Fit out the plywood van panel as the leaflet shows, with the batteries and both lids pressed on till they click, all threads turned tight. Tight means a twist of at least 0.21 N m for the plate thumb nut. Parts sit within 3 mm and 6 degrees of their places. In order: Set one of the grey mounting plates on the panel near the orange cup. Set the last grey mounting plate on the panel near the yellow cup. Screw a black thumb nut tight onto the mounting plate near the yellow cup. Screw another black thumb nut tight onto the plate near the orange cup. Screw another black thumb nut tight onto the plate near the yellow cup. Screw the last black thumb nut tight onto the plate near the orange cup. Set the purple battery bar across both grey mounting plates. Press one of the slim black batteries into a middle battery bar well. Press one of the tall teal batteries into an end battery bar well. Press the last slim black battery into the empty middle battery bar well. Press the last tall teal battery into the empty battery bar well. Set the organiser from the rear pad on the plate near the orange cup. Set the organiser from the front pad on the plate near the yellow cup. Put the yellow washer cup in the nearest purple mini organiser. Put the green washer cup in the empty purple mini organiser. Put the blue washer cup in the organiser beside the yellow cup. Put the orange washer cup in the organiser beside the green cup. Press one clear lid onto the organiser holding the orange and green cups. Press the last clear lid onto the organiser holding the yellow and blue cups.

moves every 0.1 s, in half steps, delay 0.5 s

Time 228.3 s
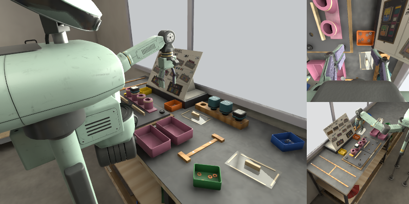C524 R524585490500600500583500555074e452553445

R606514474
R592512480
R571510487
R549508492
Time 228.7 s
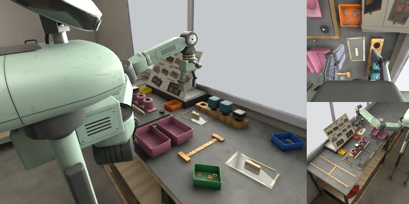C524 R547588483500600500583501555074e473554446

R526504495
hold
hold
hold
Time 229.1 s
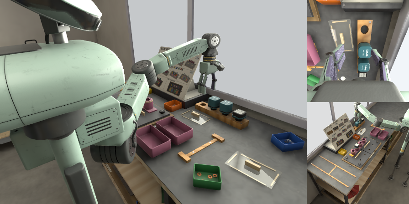C524 R570591478499600499583501555074e492555442

hold
hold
R500524500
R501546502500502500500
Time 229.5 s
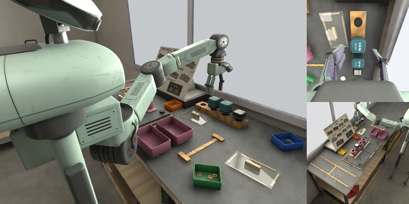C524 R575592477500600500583500555074e495555441

R501556502
R500552500
R498546501
R500538500
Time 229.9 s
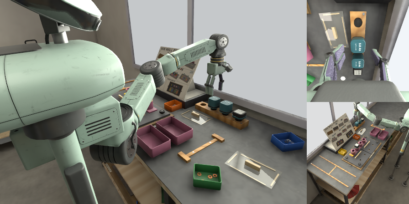C524 R575594477500600500583500555074e495556442

R500522500
R500506500
hold
R500500500500500500468
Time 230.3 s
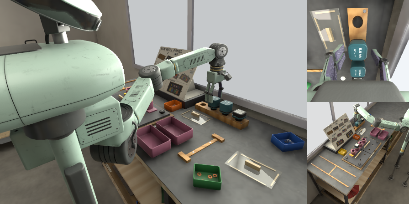C524 R575605477500600500584500555074e492561444

hold
hold
hold
hold
hold
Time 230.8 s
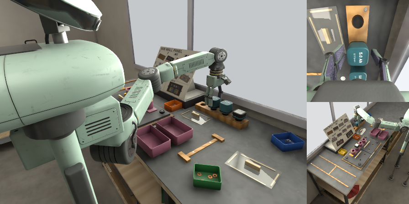C524 R575608477500600500584500555074e492563445

hold
hold
hold
hold
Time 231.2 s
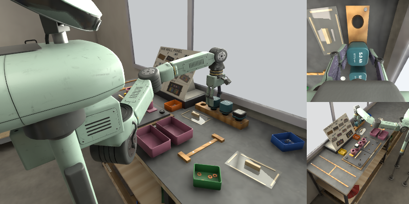C524 R575608477500600500584500555052e492563445

hold
hold
R500466500
R496432500
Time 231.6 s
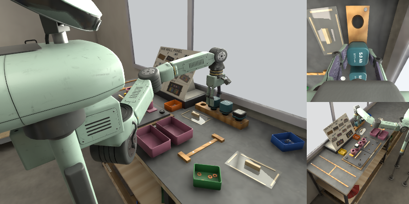C524 R575608477500600500584500555052e492563445

R471408504
R439406511
R407424516
R386448518
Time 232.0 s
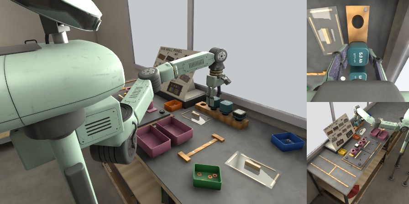C524 R575608477500600500584500555051e492562444

R376464520
R374468521
R374472521
R370476521
